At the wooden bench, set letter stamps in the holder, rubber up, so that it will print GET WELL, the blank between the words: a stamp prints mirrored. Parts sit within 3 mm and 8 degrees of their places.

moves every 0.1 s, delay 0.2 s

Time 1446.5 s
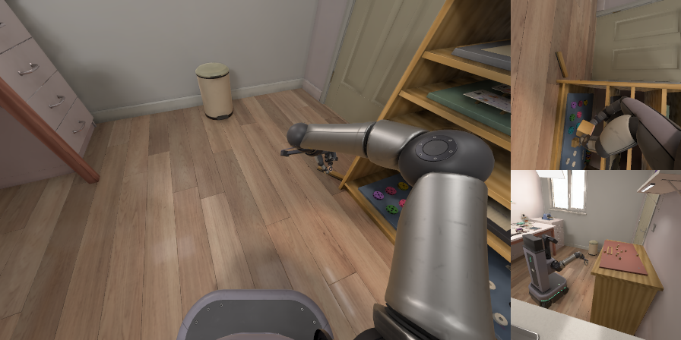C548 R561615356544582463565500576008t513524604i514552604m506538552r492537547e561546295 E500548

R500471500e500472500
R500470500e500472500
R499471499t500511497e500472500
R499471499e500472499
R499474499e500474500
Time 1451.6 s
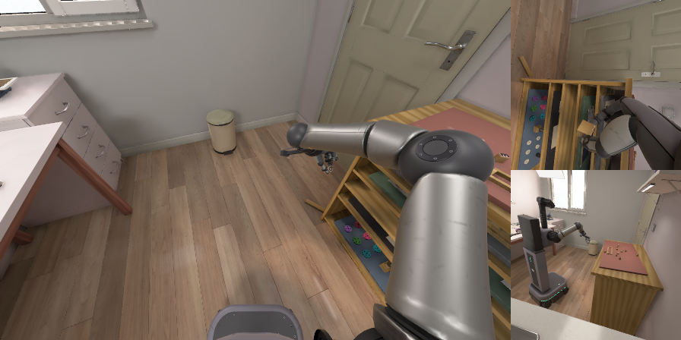C548 R560615356544582463565500576008t513524604i514552604m506538552r492537547e561547294 E500548

R499470500e500472500
R499471499t502510497e500472500
R499472499e500472500
R499472499e500472500
R499471499e500472500
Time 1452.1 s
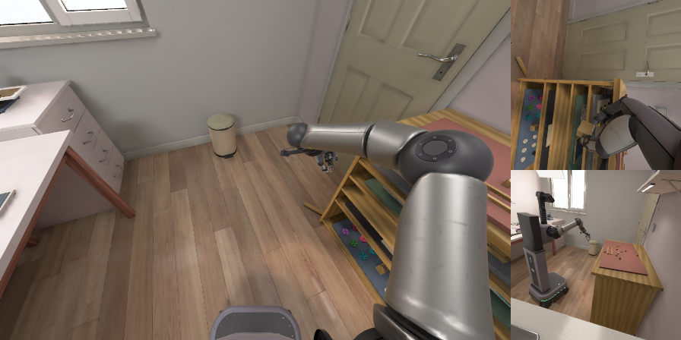C548 R560615356544582463565500576008t513524604i514552604m506538552r492537547e561547295 E500548

R499471499e500472500
R499471499e500472500
R499471499e500472500
R499471499e500472500
R499471499e500472500
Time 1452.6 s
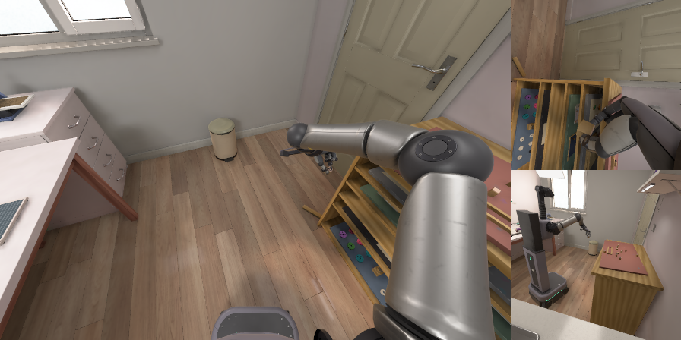C548 R560615356544582463565500576008t513524604i514552604m506538552r492537547e561547295 E500548

R499471499e500472500
R499472499e500472500
R499472500e500473500
R499475500e500474501
R499478499e500476501
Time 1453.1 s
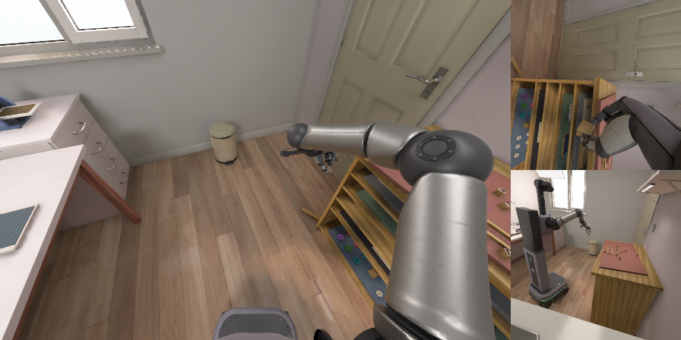C548 R560615356544582463565500576008t513524604i514552604m506538552r492537547e561547295 E500548

R499482499e500480501
R499487499e500486500
R499492499
hold
hold
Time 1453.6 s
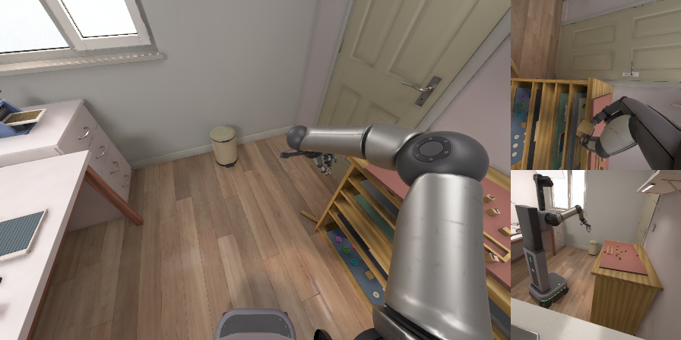C548 R560617356544582463565500576008t513524604i514552604m506538552r492537547e561547295 E500548

hold
B501499498
B505495494
B512488486
B520481477
B528473468
